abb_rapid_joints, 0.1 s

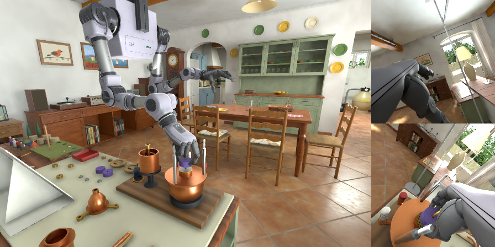R joints 7 0 87 0 -57 0, 525 -269 184, 0 0 -100, 100 0 0, 38, tips 16 19 124, 23 72 125, 5 72 125, -12 43 56, -28 40 51. L joints -20 6 135 11 -35 12, 457 249 426, 66 -26 -71, -75 -13 -65, 96, tips 15 12 123, 26 -105 124, 5 -106 125, -16 -106 122, -40 -102 103. Torso joints 706. Base. Camera 836 -771 467, -51 83 -25, 85 52 -1
T_ROB_R: MoveAbsJ [6.7,-0.2,86.9,-0.4,-56.6,0.1], vmax, fine, tool0;
T_ROB_R: g_MoveTo 38.0;
T_ROB_R: Set_thumb [15.8,19.0,124.2];
T_ROB_R: Set_index [22.7,72.1,125.5];
T_ROB_R: Set_middle [5.0,72.1,125.1];
T_ROB_R: Set_ring [-11.8,42.9,56.1];
T_ROB_R: Set_little [-27.8,40.4,51.1];
T_ROB_L: MoveAbsJ [-20.0,5.9,134.8,11.4,-34.6,11.7], vmax, fine, tool0;
T_ROB_L: g_MoveTo 96.0;
T_ROB_L: Set_thumb [15.0,12.0,123.1];
T_ROB_L: Set_index [25.9,-105.4,124.4];
T_ROB_L: Set_middle [5.0,-106.2,125.3];
T_ROB_L: Set_ring [-16.1,-106.3,121.7];
T_ROB_L: Set_little [-39.7,-102.0,103.2];
Set_torso [706.0];
Set_base [0.0,0.0,0.0];

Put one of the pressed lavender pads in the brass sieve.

T_ROB_R: MoveAbsJ [6.8,-0.2,84.3,-0.5,-54.0,0.2], vmax, fine, tool0;
T_ROB_R: g_MoveTo 23.1;
T_ROB_R: Set_thumb [17.0,31.1,122.2];
T_ROB_R: Set_index [21.8,65.7,124.4];
T_ROB_R: Set_middle [5.0,66.8,123.9];
T_ROB_R: Set_ring [-11.7,43.0,56.1];
T_ROB_R: Set_little [-27.6,40.5,51.1];
Set_base [0.1,0.1,0.0];
